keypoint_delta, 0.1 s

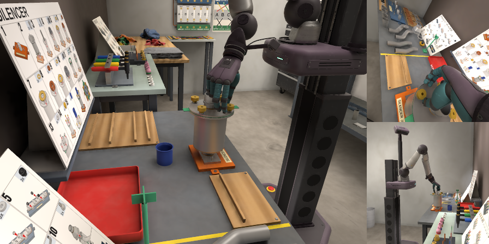R 127 270 690, 0 100 0, -55 0 -83, 32, tips 7 21 124, 24 68 125, 6 67 125, -10 40 66, -21 39 59. Base. Camera 469, 1 42 91, 100 -2 0

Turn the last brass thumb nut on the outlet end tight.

R535500513499500496504500503t508505500i500500500m500501500r500500500l500500500 B500500500
